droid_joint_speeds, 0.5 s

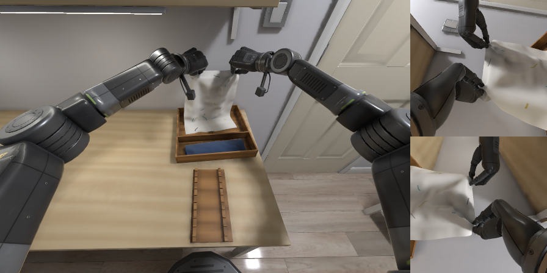R joints 100 35 -79 63 104 -26 -64, 789 -166 251, 79 5 -61, 26 88 39, 0, tips 15 36 125, 22 50 126, 3 50 127, -13 47 121, -28 49 109. L joints 100 16 -78 64 48 -31 -8, 780 -6 251, 79 4 -62, -35 85 -40, 0, tips 15 -40 124, 22 -54 127, 4 -50 125, -13 -47 122, -28 -49 109. Torso joints 175. Base. Head -3 36. Camera 170 -6 496, 69 -4 -72, -5 -100 1

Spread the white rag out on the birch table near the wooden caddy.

[-0.05, 0.00, -0.01, 0.01, -0.03, 0.02, 0.04, 1.00, 0.000, 0.000, 0.000, 0.000, 0.000, 0.000, 0.000, 0.000, 0.000, 0.000, 0.000, 0.000, 0.000, 0.000, 0.000, -0.04, 0.05, 0.01, 0.14, -0.05, -0.08, 0.09, 1.00, 0.000, 0.000, 0.000, 0.000, 0.000, 0.000, 0.000, 0.000, 0.000, 0.000, 0.000, 0.000, 0.000, 0.000, 0.000, 0.000, 0.000, 0.000, 0.000, 0.00, 0.00]
